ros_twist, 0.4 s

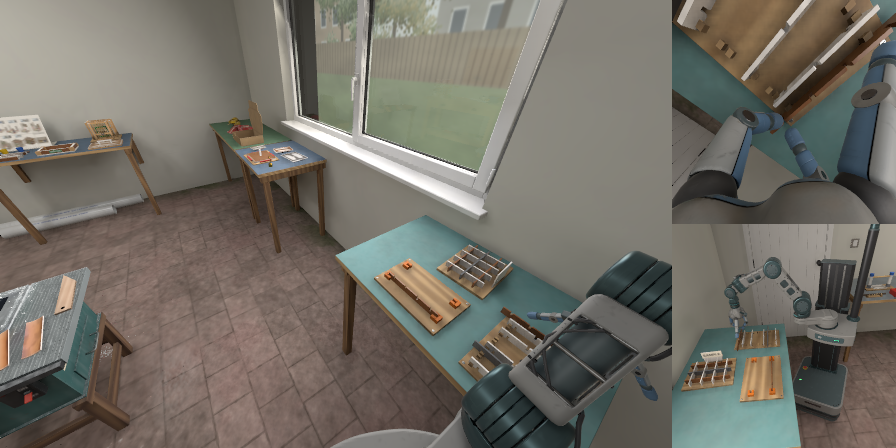R 278 -544 55, 0 0 -100, 45 -89 0, 11, tips 0 -15 157, 124 0 138, 0 15 158, -125 0 138. Base. Camera 28 152 713, 81 -9 -57, -11 -99 0

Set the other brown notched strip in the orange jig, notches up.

twist: {linear: {x: 0.000, y: 0.000, z: -0.035}, angular: {x: 0.00, y: 0.00, z: 0.00}}
gripper: {position: 0.011}
thumb: {thumb_x: 0.000, thumb_y: 0.000, thumb_z: 0.000}
index: {index_x: 0.000, index_y: 0.000, index_z: 0.000}
middle: {middle_x: 0.000, middle_y: 0.000, middle_z: 0.000}
ring: {ring_x: 0.000, ring_y: 0.000, ring_z: 0.000}
cmd_vel: {linear: {x: 0.000, y: 0.000}, angular: {z: 0.000}}
